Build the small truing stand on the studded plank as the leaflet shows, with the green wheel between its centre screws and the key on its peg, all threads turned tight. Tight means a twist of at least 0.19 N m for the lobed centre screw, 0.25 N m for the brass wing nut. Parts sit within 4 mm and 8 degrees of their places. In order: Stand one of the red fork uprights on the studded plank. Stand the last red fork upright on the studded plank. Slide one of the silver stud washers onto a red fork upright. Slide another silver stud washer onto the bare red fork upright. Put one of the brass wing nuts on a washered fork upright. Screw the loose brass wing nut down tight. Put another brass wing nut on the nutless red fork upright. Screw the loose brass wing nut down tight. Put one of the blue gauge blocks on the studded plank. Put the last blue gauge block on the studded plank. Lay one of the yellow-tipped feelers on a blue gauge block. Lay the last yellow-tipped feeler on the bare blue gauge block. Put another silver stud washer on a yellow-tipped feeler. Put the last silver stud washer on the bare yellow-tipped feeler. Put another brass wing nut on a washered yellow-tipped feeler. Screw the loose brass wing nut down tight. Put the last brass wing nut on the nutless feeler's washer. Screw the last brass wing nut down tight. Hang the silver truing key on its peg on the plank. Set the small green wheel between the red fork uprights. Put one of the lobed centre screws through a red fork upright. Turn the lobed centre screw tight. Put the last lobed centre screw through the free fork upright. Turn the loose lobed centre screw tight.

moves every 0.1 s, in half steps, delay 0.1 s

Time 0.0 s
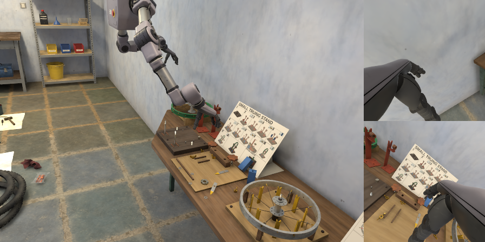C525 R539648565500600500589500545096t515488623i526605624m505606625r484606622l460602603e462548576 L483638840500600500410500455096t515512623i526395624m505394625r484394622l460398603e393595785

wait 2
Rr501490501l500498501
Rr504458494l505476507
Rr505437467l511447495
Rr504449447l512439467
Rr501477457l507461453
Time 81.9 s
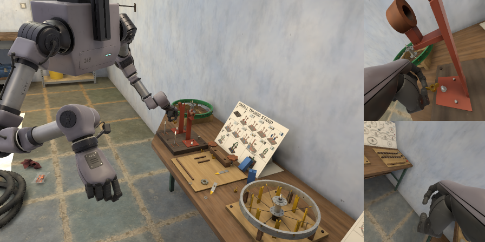C525 R458622393500600500569500427011t515528608i522564610m505543574r489540566l473538560e367605430 L497692665507600502448505415000t515461608i521448609m505455563r488457556l472461551e420590648

L516520493
L501512497
L500504500500500500500
hold
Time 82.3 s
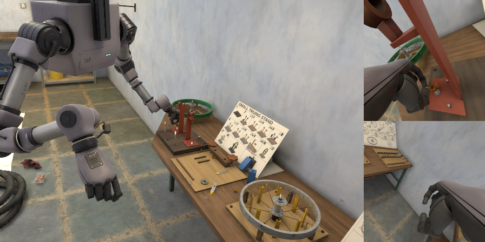C525 R458622393500600500569500427011t515528608i522564610m505543574r489540566l473538560e367605430 L501696664508600502446506416000t515461608i521448609m505455563r488457556l472461551e422595644

hold
L499506503
L497508503
L498508501
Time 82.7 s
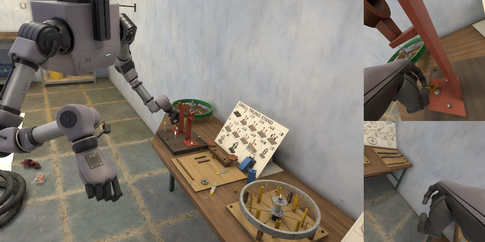C525 R458622393500600500569500427011t515528608i522564610m505543574r489540566l473538560e367605430 L501697665508600502445506416000t515461608i521448609m505455563r488457556l472461551e422596643

L498504501
L500504500
hold
L500504500
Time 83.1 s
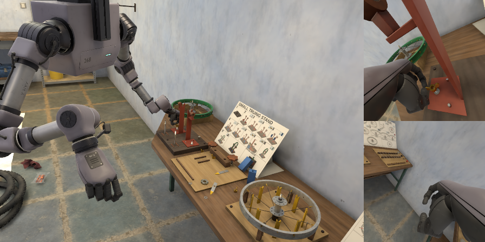C525 R458622393500600500569500427011t515528608i522564610m505543574r489540566l473538560e367605430 L501697665508600501445506416000t515461608i521448609m505455563r488457556l472461551e422597642

L500504500
L500506500
L500506500
hold
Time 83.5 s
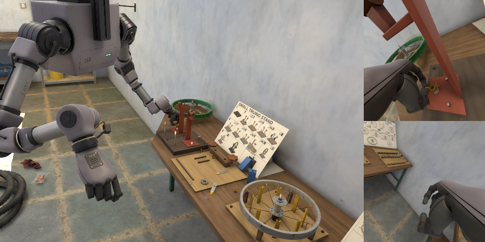C525 R458622393500600500569500427011t515528608i522564610m505543574r489540566l473538560e367605430 L501698665508600501445506416000t515461608i521448609m505455563r488457556l472461551e422597642

hold
hold
L500504500t502487493i499512492r500500501
L500506500t502488494i499511493
L500506500t501496498i500504498r500500501
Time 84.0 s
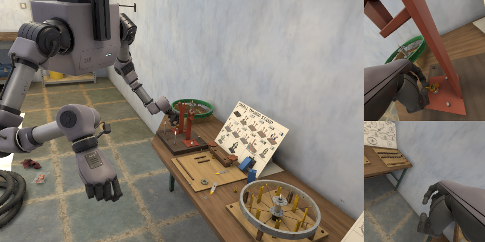C525 R458622393500600500569500427011t515528608i522564610m505543574r489540566l473538560e367605430 L501699665508600501445506416000t515461608i521448609m505455563r488457556l472461551e423598641

Lt500501500i500499500r500500499
Lr500500499
Lt500502500i500499500
Li500499500
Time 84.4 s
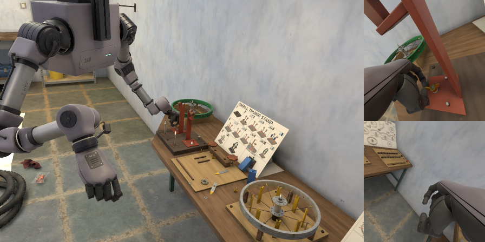C525 R458622393500600500569500427011t515528608i522564610m505543574r489540566l473538560e367605430 L501700665508600502445506416000t515462608i521447610m505455563r488457556l472461551e423599641

Lt500503500i500497500
Lt500506500i501491500m500501503r500501503l500501502
Li501493500m500500506r500502506l500501504
Lt500503500m500500506r500502508l500501505
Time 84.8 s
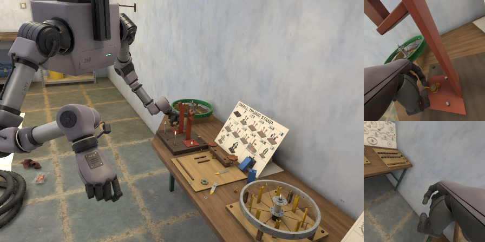C525 R458622393500600500569500427011t515528608i522564610m505543574r489540566l473538560e367605430 L501700665508600502445506416003t515467608i522441610m505456565r488458557l473461552e423599641

Lm500500506l500501505
Lm500501505r500500504l500501504
L500498500
L500490500m500500502r500500502l500500502
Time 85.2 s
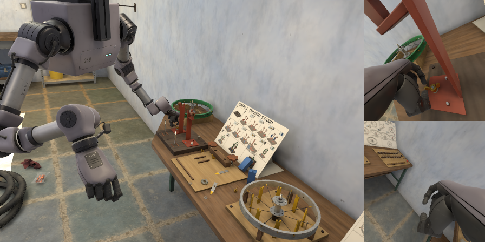C525 R458622393500600500569500427011t515528608i522564610m505543574r489540566l473538560e367605430 L501700665508600501445506416006t515469608i522439610m505457573r489460565l473463558e423599641

L500480500m500500501
L501466502
L501460502m500500501
L500470500
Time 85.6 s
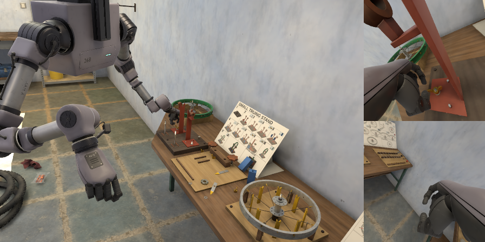C525 R458622393500600500569500427011t515528608i522564610m505543574r489540566l473538560e367605430 L501693665508600502445506416006t515469608i522439610m505457574r489460566l473462560e422593646

hold
hold
hold
Lt501500500i500499500
Lt512494503i501491504m500500506r500500501
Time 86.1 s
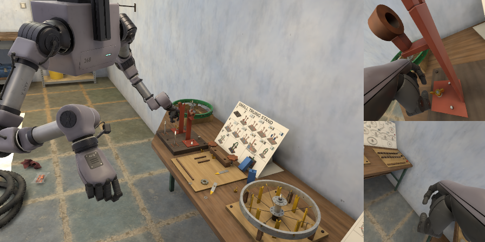C525 R458622393500600500569500427011t515528608i522564610m505543574r489540566l473538560e367605430 L501692665508600502445506416006t515469608i522439610m505457574r489460566l473462560e422592647

Lt534478500i503461510m500489531r500500518l500501506
Lt545460489i506438501m500446550r499477546l499493528
Lt536448474i506436487m500403529r494426548l492456544
Lt507446466m500403495r491400514l484421523
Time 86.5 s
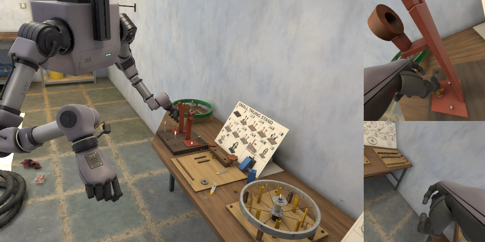C525 R458622393500600500569500427011t515528608i522564610m505543574r489540566l473538560e367605430 L501692665508600501445506416018t557442606i527389618m505428620r489452601l473461578e422592647

Lr492420486l485429501
Lt492486490i501493493m500488492r497472487
Lt499502501i499506506m500507505r500497497l498489492
Lt498514509i496536523m500547520r503525514l500502501
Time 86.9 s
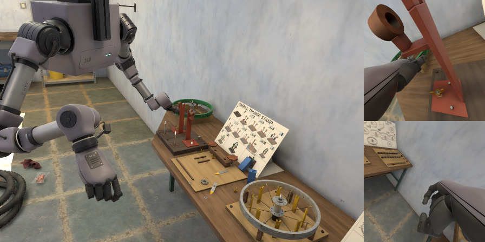C525 R458622393500600500569500427011t515528608i522564610m505543574r489540566l473538560e367605430 L501692665508600501445506416027t559400577i530362602m505355610r481364606l457384591e422592647

Lt489527512i493570527m500588500r506567510l508538513
Lt476539507i492578514m500589467r508591476l515572495
Lt468543497i495553501m500556453r505570452l514570470
Lt474532493m500518467r502530453l508540460
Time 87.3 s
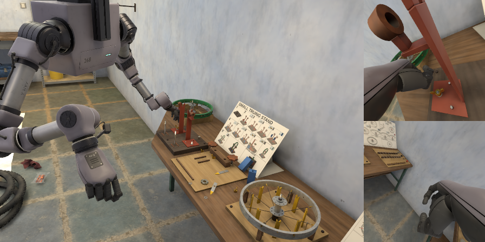C525 R458622393500600500569500427011t515528608i522564610m505543574r489540566l473538560e367605430 L501692665508600501445506416000t537438587i521445627m505453589r489456590l471452589e422592647

Lt485517496i500504499
Lt491505495i500495502m500501494r500500492
Lt493504494i501490504l500500495
Lt493504495l500499496
